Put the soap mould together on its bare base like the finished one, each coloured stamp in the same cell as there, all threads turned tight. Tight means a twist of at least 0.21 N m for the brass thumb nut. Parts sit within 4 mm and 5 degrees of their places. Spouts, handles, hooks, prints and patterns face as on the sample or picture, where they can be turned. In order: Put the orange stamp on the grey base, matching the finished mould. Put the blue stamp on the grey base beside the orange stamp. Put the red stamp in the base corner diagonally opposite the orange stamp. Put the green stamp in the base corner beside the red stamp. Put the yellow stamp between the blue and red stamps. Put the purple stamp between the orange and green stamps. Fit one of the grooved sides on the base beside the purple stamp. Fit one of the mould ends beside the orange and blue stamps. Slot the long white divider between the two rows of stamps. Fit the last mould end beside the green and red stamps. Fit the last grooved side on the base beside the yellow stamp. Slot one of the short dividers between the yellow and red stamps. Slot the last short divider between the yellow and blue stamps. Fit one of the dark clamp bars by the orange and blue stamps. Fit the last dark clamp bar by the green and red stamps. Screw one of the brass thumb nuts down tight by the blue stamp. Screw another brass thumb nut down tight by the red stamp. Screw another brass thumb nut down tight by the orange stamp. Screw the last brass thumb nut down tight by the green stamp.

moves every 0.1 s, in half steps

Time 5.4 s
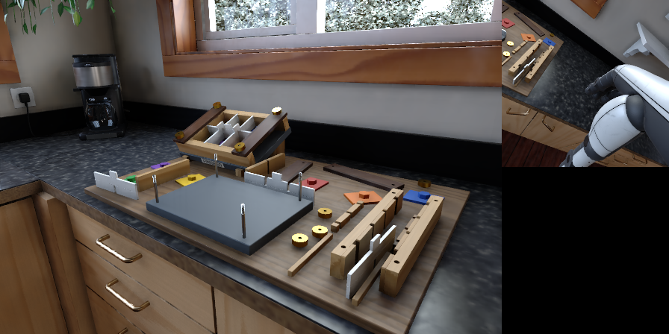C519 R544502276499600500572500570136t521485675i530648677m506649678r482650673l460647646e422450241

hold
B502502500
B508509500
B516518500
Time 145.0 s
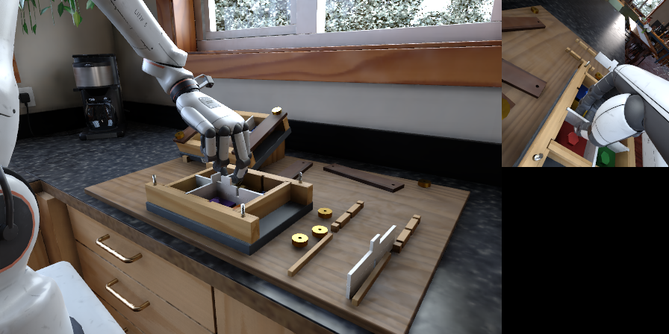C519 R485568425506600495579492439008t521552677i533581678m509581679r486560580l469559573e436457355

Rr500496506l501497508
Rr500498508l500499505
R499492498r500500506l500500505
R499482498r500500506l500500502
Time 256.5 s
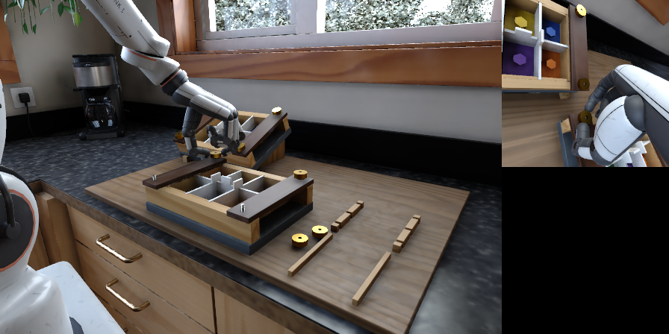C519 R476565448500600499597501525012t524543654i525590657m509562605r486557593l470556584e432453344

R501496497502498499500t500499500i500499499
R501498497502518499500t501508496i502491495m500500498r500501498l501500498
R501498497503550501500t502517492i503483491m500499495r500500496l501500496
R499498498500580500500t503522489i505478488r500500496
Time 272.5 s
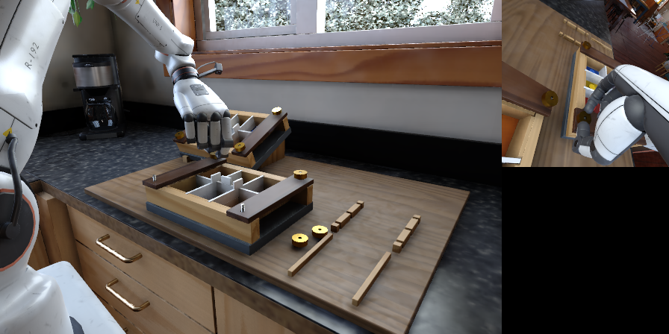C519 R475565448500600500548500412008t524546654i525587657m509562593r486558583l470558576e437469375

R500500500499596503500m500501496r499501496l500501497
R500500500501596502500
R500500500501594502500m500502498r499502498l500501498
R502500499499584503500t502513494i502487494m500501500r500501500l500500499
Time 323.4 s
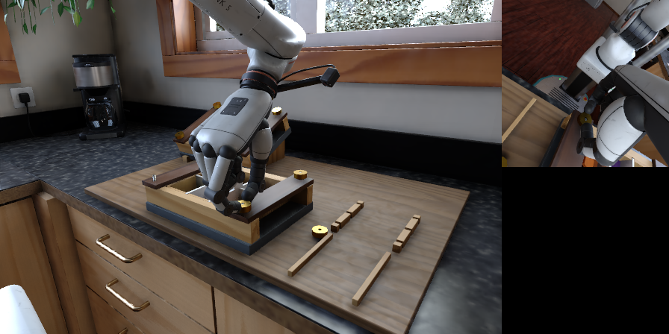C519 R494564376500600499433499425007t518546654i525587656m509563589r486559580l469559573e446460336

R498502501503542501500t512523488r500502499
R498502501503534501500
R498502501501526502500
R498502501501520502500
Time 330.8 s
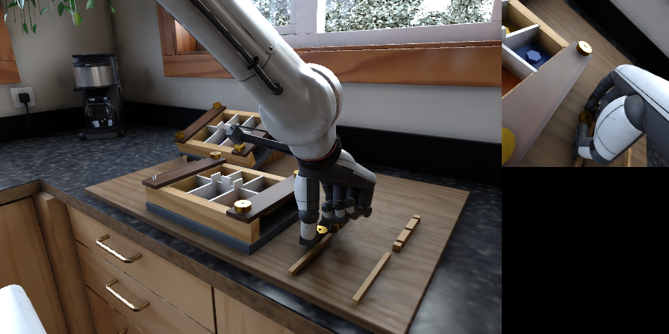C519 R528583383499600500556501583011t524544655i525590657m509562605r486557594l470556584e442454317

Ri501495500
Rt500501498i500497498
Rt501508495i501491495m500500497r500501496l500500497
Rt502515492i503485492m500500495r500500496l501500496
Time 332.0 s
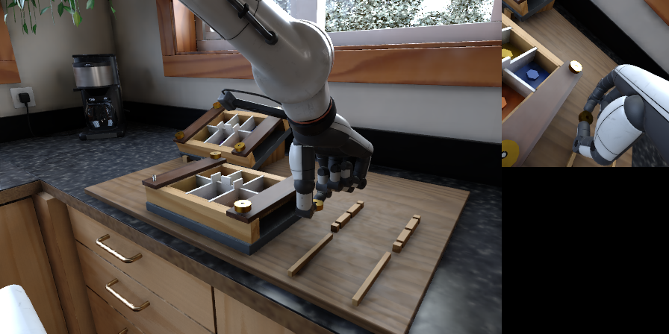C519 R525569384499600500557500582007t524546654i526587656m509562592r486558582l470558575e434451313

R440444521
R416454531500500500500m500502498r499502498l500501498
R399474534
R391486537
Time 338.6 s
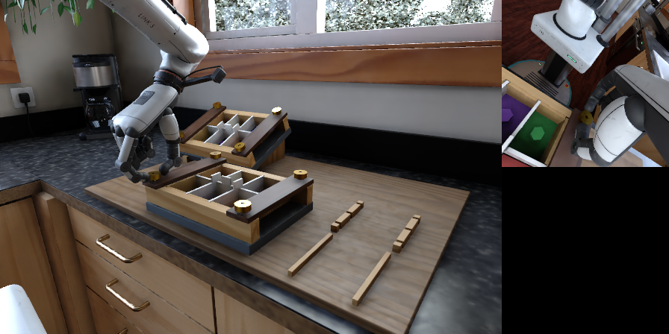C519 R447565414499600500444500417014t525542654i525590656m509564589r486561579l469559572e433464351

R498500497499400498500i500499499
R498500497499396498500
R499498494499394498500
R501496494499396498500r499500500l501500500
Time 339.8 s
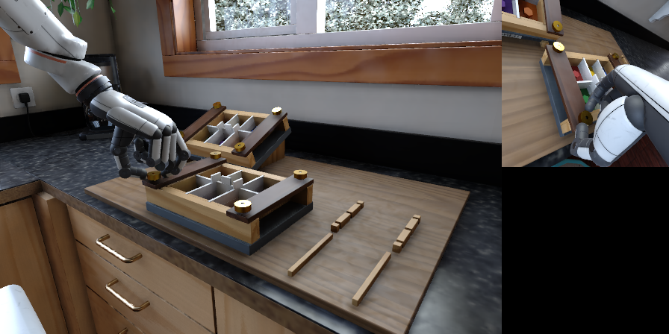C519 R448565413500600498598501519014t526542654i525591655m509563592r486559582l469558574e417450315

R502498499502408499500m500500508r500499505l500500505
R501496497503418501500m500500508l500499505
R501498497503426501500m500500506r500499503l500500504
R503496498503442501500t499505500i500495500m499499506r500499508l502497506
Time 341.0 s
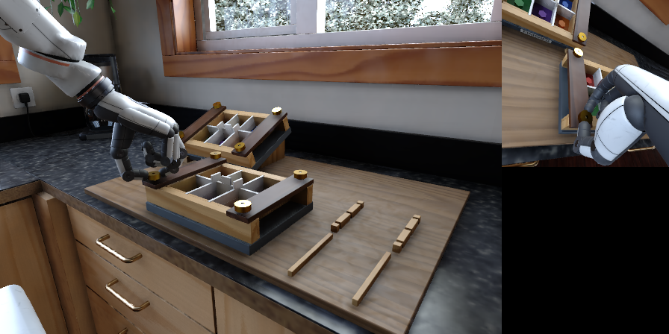C519 R448565413499600500595501532007t523546654i525587656m509562598r486557588l470556579e417449304

R499496498499600498500i504479489m500500496r499500496l500501497
R499498498497602499500m500500496r499501496l500501497
R500498500498602501500m500500496r500501496l500501497
R500498500498604501500m500500496r500501496l500501497
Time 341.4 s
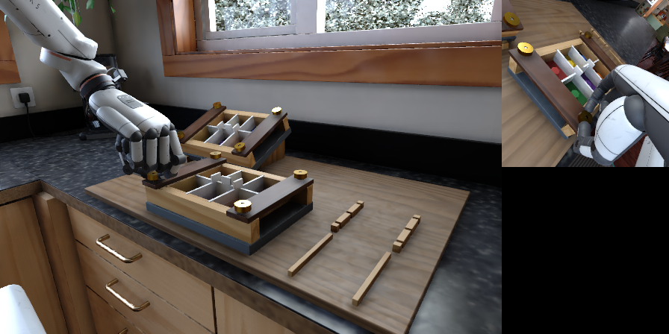C519 R447565413500600500591500458007t523546654i525587656m509562593r486558583l470558575e417452327

R500498500498606501500m500501496r500501497l500501497
R500498500498606501500
R500498500498606501500m500502498r499502498l500501498
R500498500498606501500
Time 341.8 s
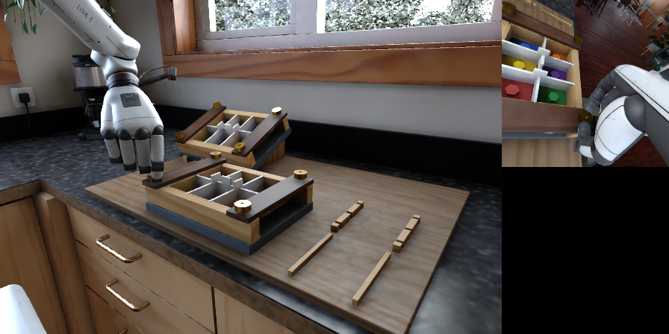C519 R447565414500600500534500406008t523546654i525587656m509563590r486559580l469559572e421459346

R500498500498606501500
R500498500501606502500t505522489r500502499
R502498499501606502500
R502498499501606502500
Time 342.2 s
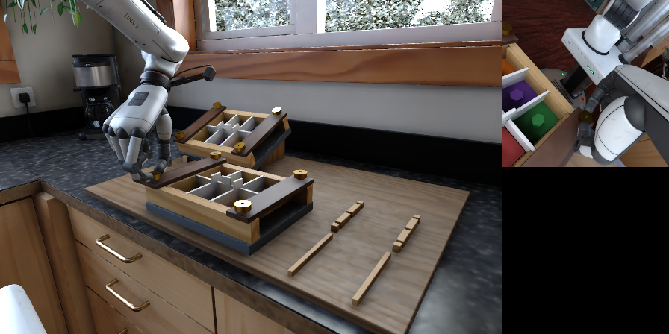C519 R447565414501600499456500410008t523546654i525587656m509564589r486561579l469559572e429464353

R502498499502590503500t503513495i502488494
R502498499502564503500t500501500i500499500r500499500
R502498499502540503500t500499500i500501500
Rt500498500i500501500
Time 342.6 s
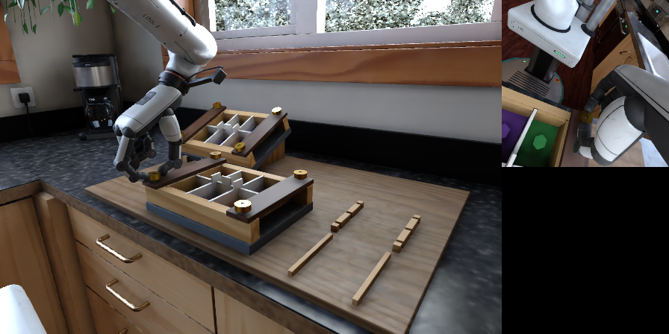C519 R447565414500600499423499437010t523545654i525589657m509564589r486560580l469559572e435464350

Rt500498500i500501500
Rt500498500i500502500
R501498497t500498499i500502499
Rt500499500i500502499
Rm500499503r500499502l500499502
R500498496t501500500m500499508r500499505l501496504
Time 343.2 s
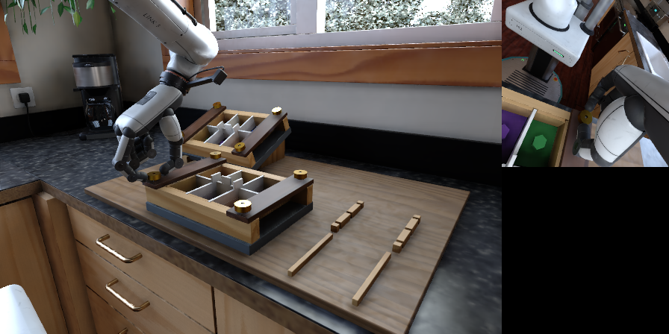C519 R447565415500600499423499436014t523542654i525592656m509564590r486560580l469559572e435463350

Rt502499500m500497511r500498505l500499506
R500498496m500499510r500498509l501499504
Rt501499501m500500507l501499508
Rm500501505r500499506
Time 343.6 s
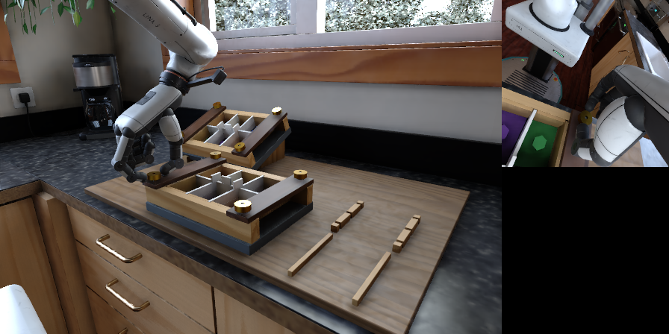C519 R447565414500600499423499436014t524541654i525592656m509561602r486557589l469556579e435463349

Rl501499506
R500498496500486500500r500500503
R500498496500468500500
R498498497500438500500
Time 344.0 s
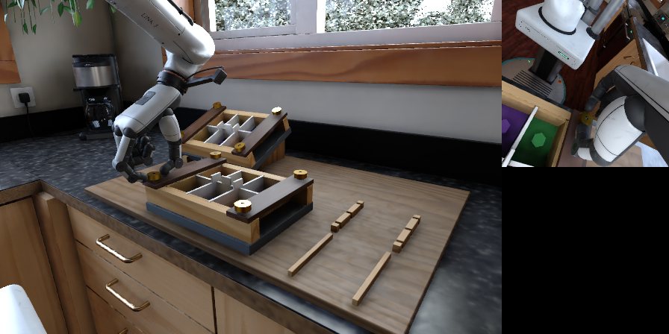C519 R447565414499600500431499428015t524541655i525592656m509562605r486557593l470555585e434464350

R498498497500412500500
R497498495499398498500
R499498494500396496500
R501498494500394496500
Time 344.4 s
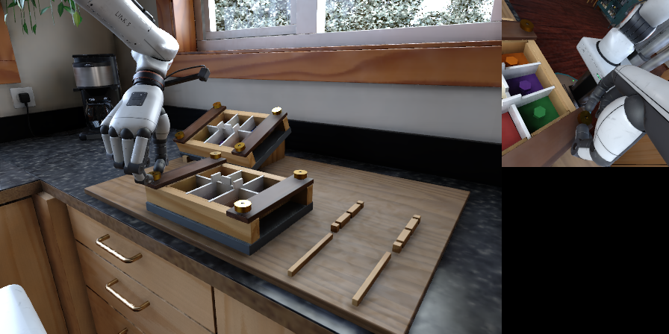C519 R446565414499600500494500400015t524541655i525592656m509562605r486557593l470555585e426463351

R501498494499394498500
R501498494499396498500
R501496494499394498500
R500496496501394497500
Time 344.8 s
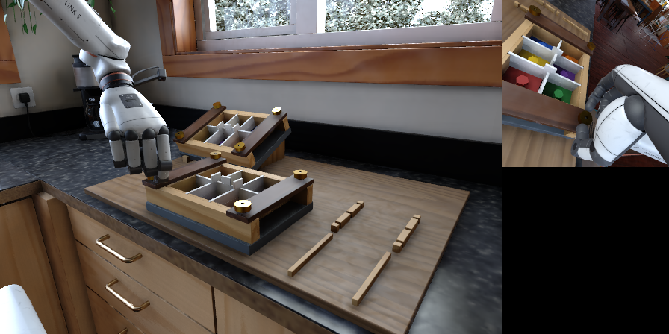C519 R447565413499600500567501426015t524541655i525592656m509562605r486557593l470555585e419456340

R501496497501396497500
R502496496501396497500
R503496498502394499500
R502498496502398499500
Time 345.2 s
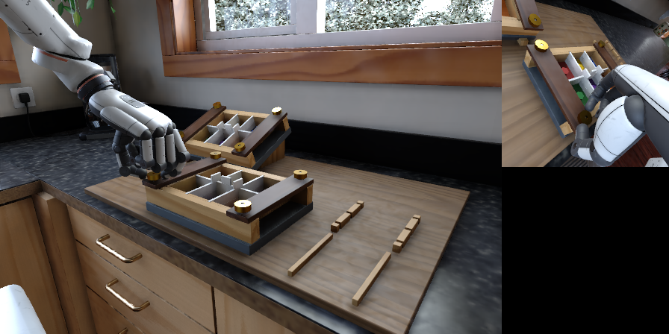C519 R447565413499600499600501496015t524541655i525592656m509562605r486557593l470555585e417450319

R502498496502400499500
R501498497503410501500
R502496499504420500500
R502496499504430500500t500502500i500499501
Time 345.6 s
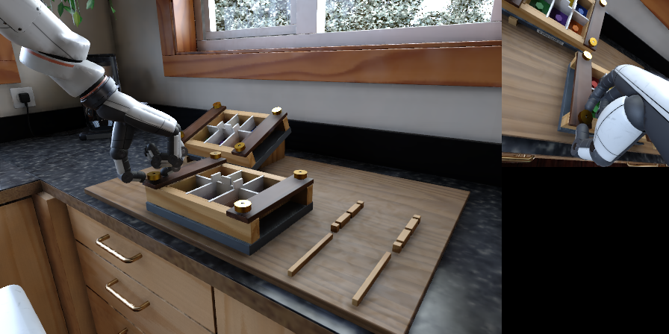C519 R448565413500600498580501560015t524541655i525592656m509562605r486557593l470555585e417449300

R502498496503450501500t500505500i500496501
R503498498503472501500i500495500
R502498499503494501500i500499500
R501498497503510501500t500500499i500497498
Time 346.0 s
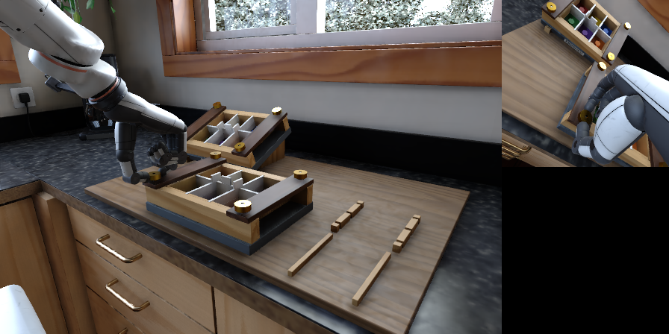C519 R448565413500600499563501577010t524545655i525590657m509562605r486557594l470555585e416450295

R499498498501532502500t501509496i502489495m500500497r500500497l500501497
R499498498500554500500t502517491i504480490m500500495r500500496l501500496
R499498498500568500500t502521490i504477488r500500496l501501496
R499498498500582500500m500500495r500500496l501501496
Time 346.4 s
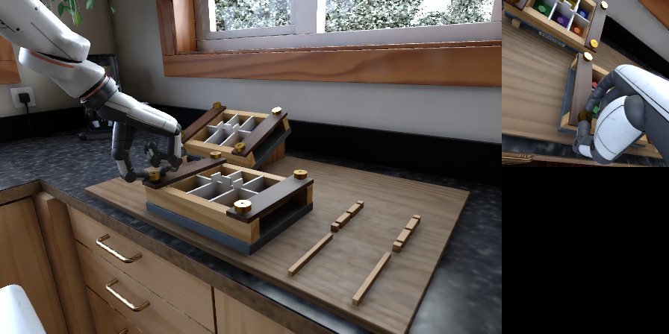C519 R448565413499600500586501551007t524547654i525588656m509562601r486557590l470556581e417449301

R499498498499594498500t503521490i504478488m500500496r500500496l501501496
R499498498499600498500m500500496r500501496
R499498498500602500500m500500496r500501496l500501497
R499498498498604501500m500500496r499501496l500500497
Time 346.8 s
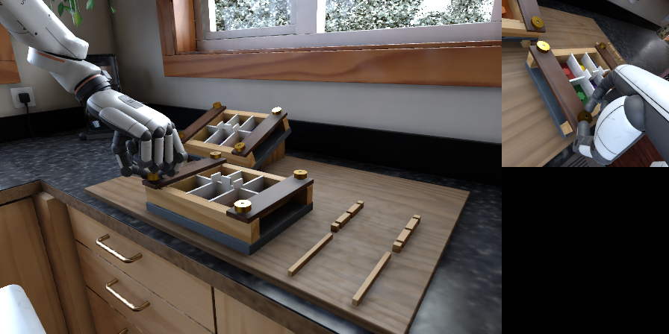C519 R447565413500600501598500480007t524547654i525588656m509562596r487558585l470557577e417451322

R499498498498604501500m500500496r499501496l500501497
R500498500498608501500m500500496r499501497l500501497
R500498500498604501500
R500498500498604501500m500502498r500502498l500501498
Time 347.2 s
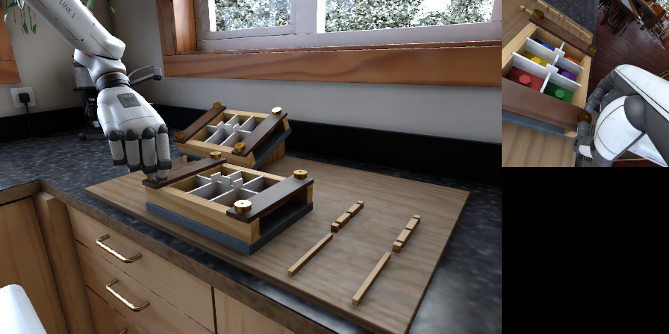C519 R447565413501600500555500416007t524546654i525587656m509562591r486558581l469558574e419458343

R502498499499606503500
R502498499499604503500
R502498499501604502500m500501499r499502499
R502498499501606502500
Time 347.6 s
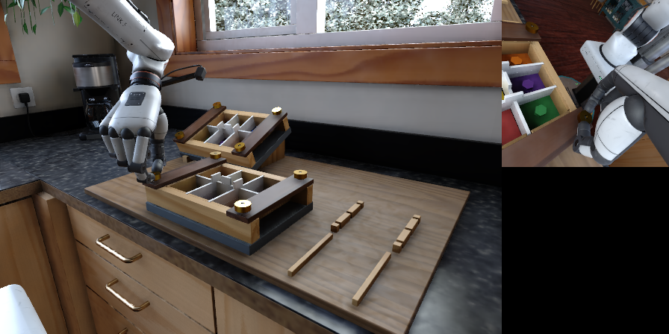C519 R446565414501600500480500402008t524546654i525587656m509564590r486560580l469559572e428464353

R502498496501606502500t503520491i504480490
R502498496501584502500t502509496i502491496r500499500
R502498496502560503500t501500500i500501500m500500501
R501498497502530503500t501499500
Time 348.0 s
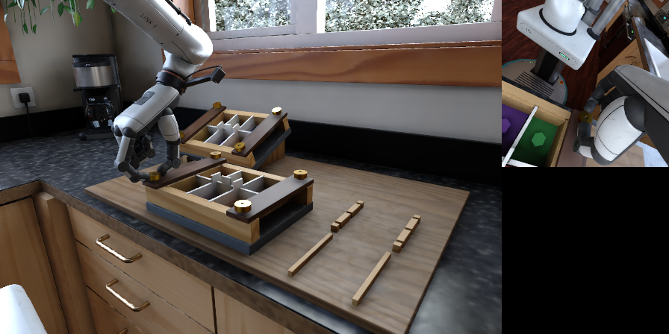C519 R447565414501600498426499433010t523545654i525587657m509564589r486560580l469559572e434464350

Rt500499500i499502500
Rt500498500i499502500
Ri499503500
Rt501498500i500502500
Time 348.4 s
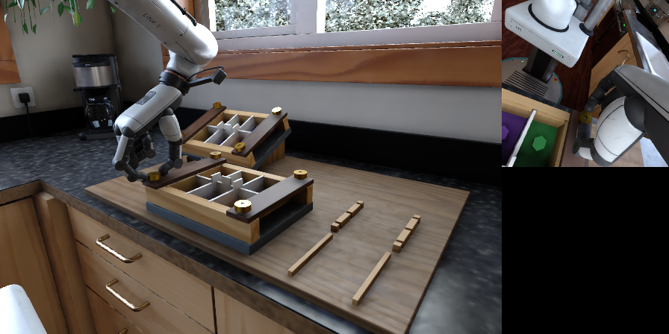C519 R447565414500600499423499437013t523543654i525590657m509564590r486560580l469559572e435463350

R500498496503492501500
R500498496502478499500m500499501r500500502l500499501
R500498496500454500500m500498507r500500505l501498505
R500500496500424500500i500501500m500497511r500499505l500498504
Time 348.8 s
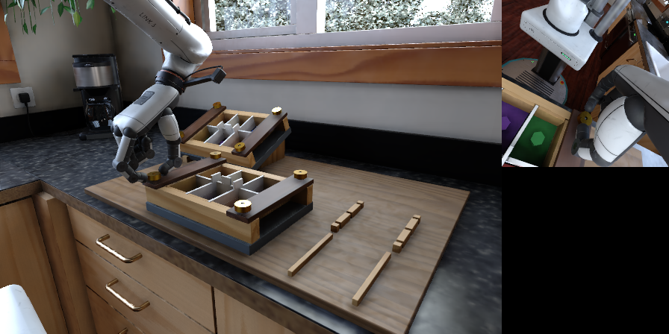C519 R447565414499600500435500424015t524541654i525591657m509563592r486560582l469558574e433464351

R500500496499402498500m500498511r500498510l501498508
R497498495499394498500m500500508r500498507l500499505
R498498497499396498500r500499507l501500504
R501496494498396497500m500501503l501500502
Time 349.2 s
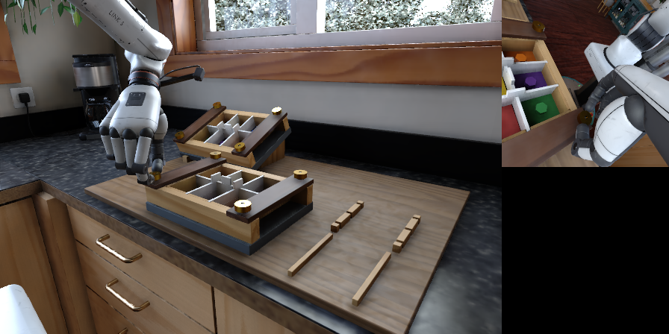C519 R446565414499600500505501400015t524541654i525592657m509562604r486557591l469556581e425462351

R501498494498396497500r500500503l501500502
R501498494501396497500m500500501l500500502
R501498494501394497500l500500502
R502496496501394497500l501499502
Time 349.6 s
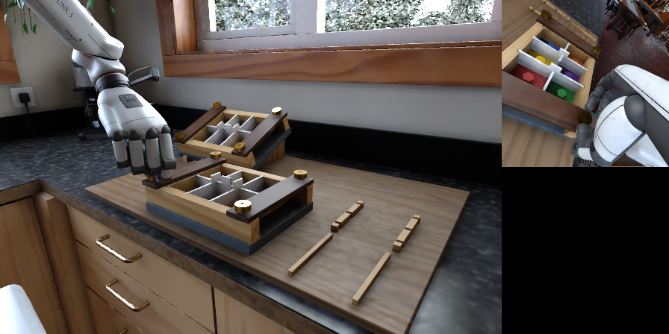C519 R447565413499600500575500433015t524541654i525592657m509562605r486557594l469556584e418455338

R502496496501396497500l501499501
R502496496502394499500
R501496497502396499500
R503498498502398499500
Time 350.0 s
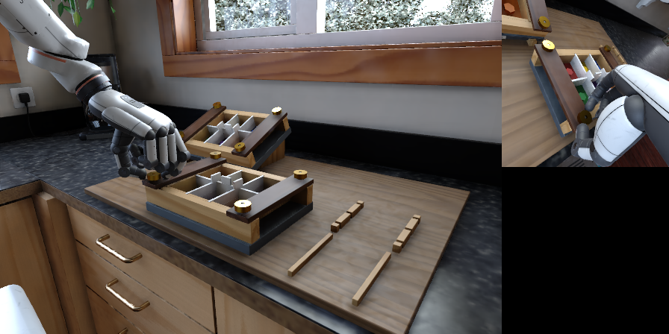C519 R447565413499600499600501505015t524541654i525592657m509562605r486557594l470555585e417450316

R503498498502404499500
R501496497503416501500
R501496497503426501500
R502498499503440501500t500504500i500495500
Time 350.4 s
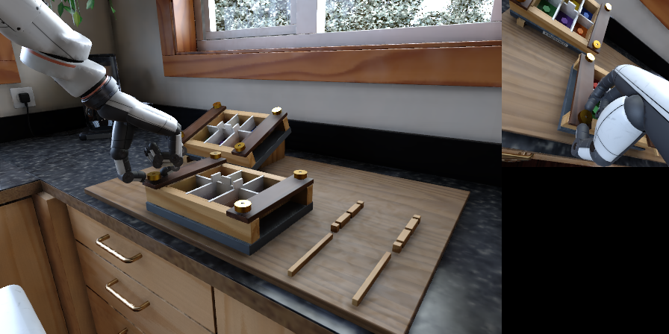C519 R448565413500600498577502564015t524541654i525592657m509562605r486557594l470555585e417449299

R503498501504460500500t500505500
R502496499504482500500i500499499
R501498497503500501500t500499500i500501499
R501498497501520502500t501504498i502491496m500500499r500500498l500500499
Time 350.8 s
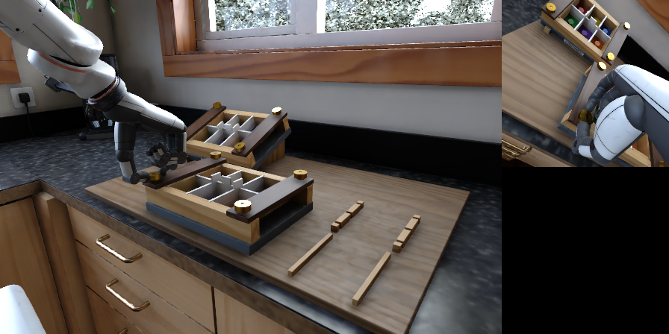C519 R448565413500600500564501577010t524545655i524591657m509562605r486557594l470555585e416450295

R501498497500544500500t501512494i503482493m500500496r500500496l500500496
R499498498500564500500t503521490i505476488m500500495r500500496l501501496
R499498498500574500500m500500495r500500496l501501496
R499498498500586500500t503521490i503477488m500500496r500500496l501501496
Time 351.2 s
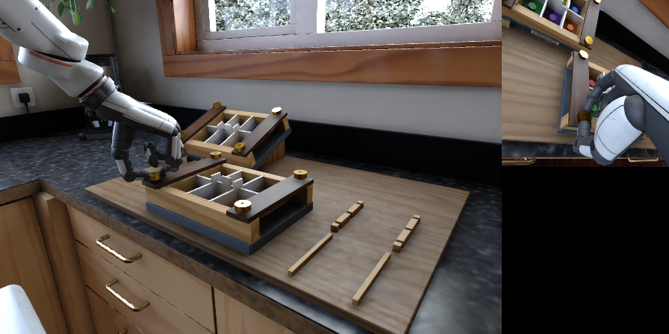C519 R448565412499600500590501543007t524547654i529587656m509562600r486557590l470556580e417449303

R496498500499596498500m500500496r500500496
R497500499497602499500m500500496r500501496l501501497
R499500498498606501500m500500496r500501496l500501497
R499500498498606501500m500500496r500501496l500501497
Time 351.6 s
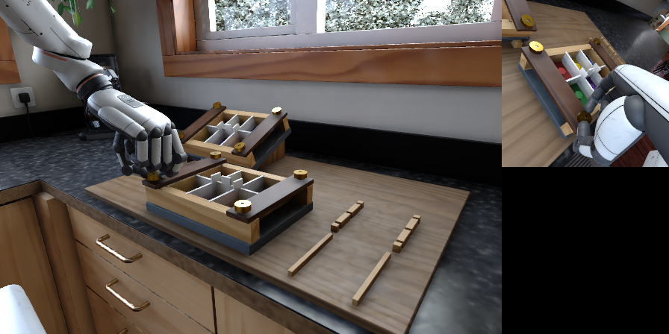C519 R447565413500600501596501471007t524546654i525587657m509562595r486558585l470557576e417452325

R499500498497606499500m500500496r499501496l500501497
R499500498498604501500
R499500498498604501500t504522489m500501497r499502498l500501498
R500500500498606501500
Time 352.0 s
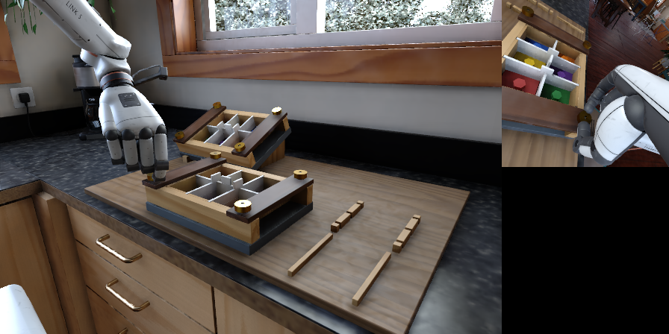C519 R447565413500600500546500411007t524546654i525587657m509562591r486559581l469559573e420459345

R500500500498606501500
R502500499501608502500m500501499r500502498
R502500499501608502500
R502500499501604502500
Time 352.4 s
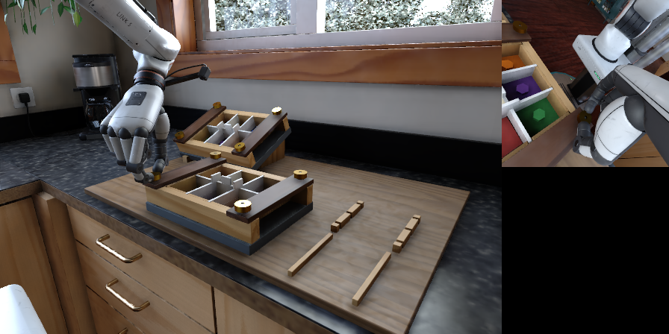C519 R446565414501600500469500405008t524546654i525587657m509564589r486561580l469559572e429464353

R502500499499596503500t503515494i503485493
R502500496502572503500t501504499i501496499r500499500
R502500496502544503500t500499500i500501500
R501498497501520502500t500498500
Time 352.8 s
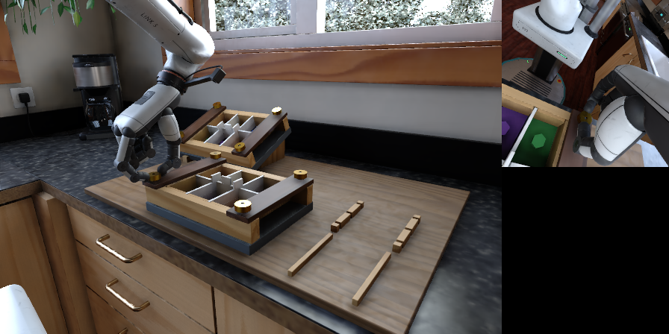C519 R447565414500600499424500435010t523545654i525587657m509564589r486560580l469559572e434463350

R501500497501506502500t500498500i499502500
Rt500498500i499502500
Rt501497500i500503500
R501498497501496502500
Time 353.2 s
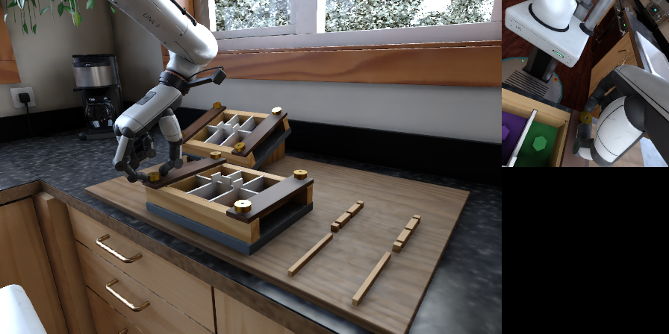C519 R447565414500600499423499437014t523542654i524590657m509564589r486560580l469559572e435463350

R501498497500482500500t501499500i500502499m500499504r500499502l500499502
R500498496502460499500m500498509r500498506l500498505
R497498495502430499500m500497511r500499505l501496506
R497498495500406500500m500499510r500498509l501498507
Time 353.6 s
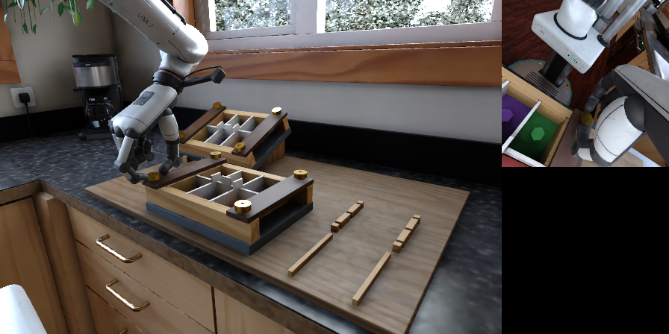C519 R447565414499600500445500417015t524541654i525592656m509561597r486558585l469556577e432464351

R498498497499394498500m500500507l501500505
R500498496498394497500r500499507l500501504
R500498496498396497500m500501503r500500503l501500502
R501498494498396497500r500500502l501500502
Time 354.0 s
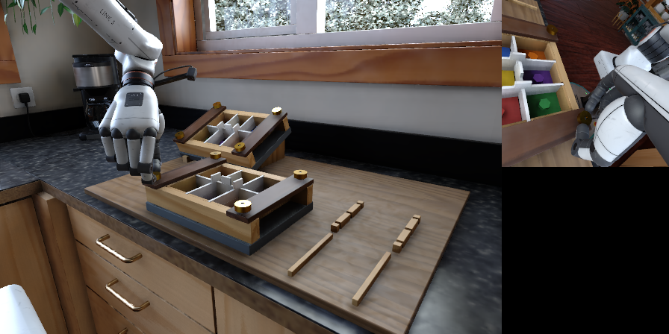C519 R447565413499600500520500402015t524541654i525592656m509561604r486557592l469556582e423461349

R501498494499394498500r500500501l501500502
R501496494501394497500l500500502
R501496494501392497500
R502496496501396497500
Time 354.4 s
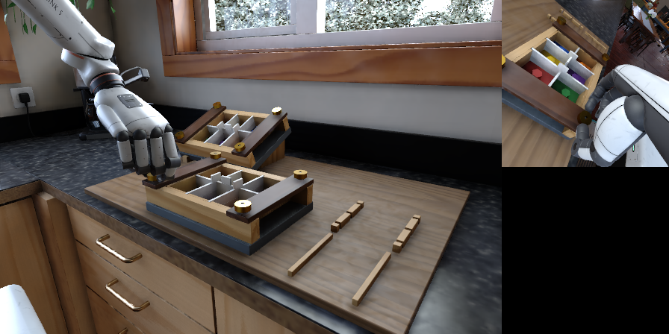C519 R447565413499600499584500446015t524541654i525592656m509562605r486557593l470556584e417454334

R503498498502396499500
R502498496502394499500
R502496496502398499500
R501496497502402499500
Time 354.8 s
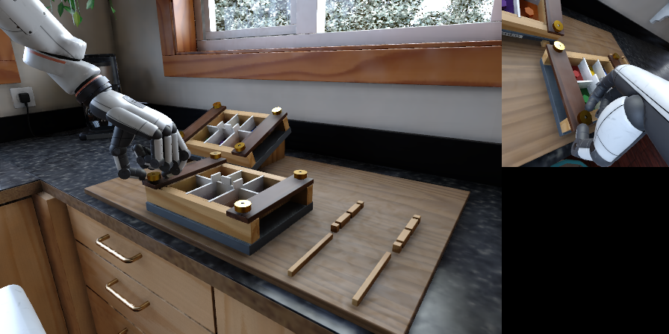C519 R448565413500600498598501520015t524541654i525592656m509562605r486557593l469556585e417449311

R502498499503412501500
R502498499503424501500
R502498499503434501500t500503500i500497500
R502496499504458500500t500505500i500495500
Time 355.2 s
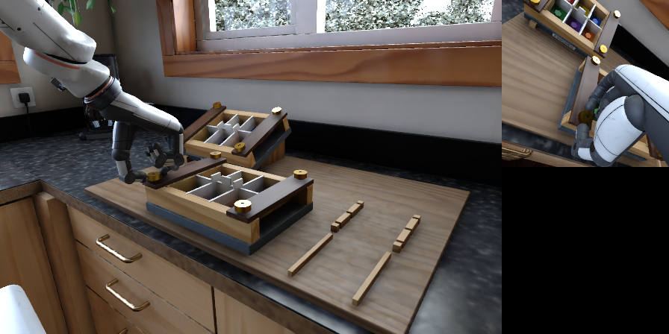C519 R448565413500600498570502571014t524542654i525592656m509562605r486557593l469556585e416450297

R503496498504478500500
R501498497503498501500i500501500
R501498497501516502500t500502499i501495498l501500499
R501498497501540502500t501510495i502486493m500500496r500501497l501500497
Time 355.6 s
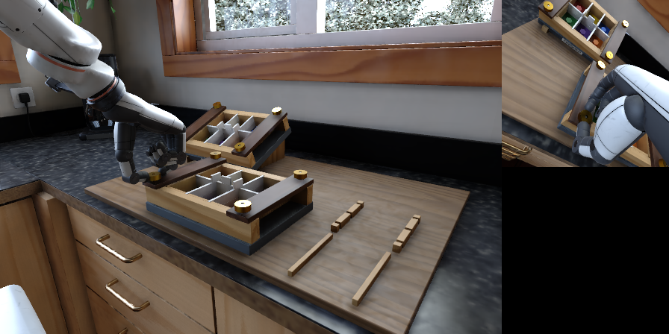C519 R448565413500600499567501574010t524545654i525591657m509562605r486557593l470556584e416450296

R501498497500560500500t502518491i504478489r500500496l501501496
R499498498500572500500t502519490i504478488m500500495r500500496
R499498498500584500500t503521491i504478489m500500495r500500496l501501496
R499498498499596498500r500500496
